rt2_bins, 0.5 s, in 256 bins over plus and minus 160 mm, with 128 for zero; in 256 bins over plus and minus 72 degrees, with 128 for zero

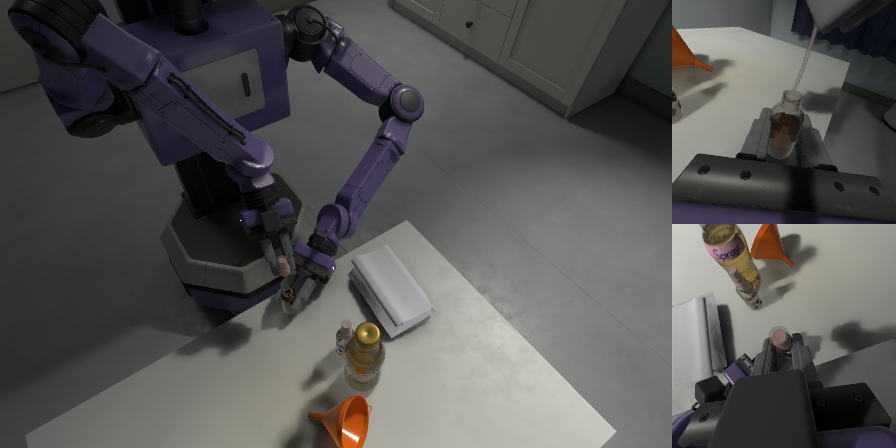R 486 -67 149, 66 -13 -74, -19 -98 1, 22. L 501 -74 36, 41 -88 -24, -91 -42 0, 32. Camera 910 -229 845, -51 34 -79, 56 83 0

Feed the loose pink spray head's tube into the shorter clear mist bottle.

0 127 128 92 125 115 129 254 128 128 128 128 128 128 196
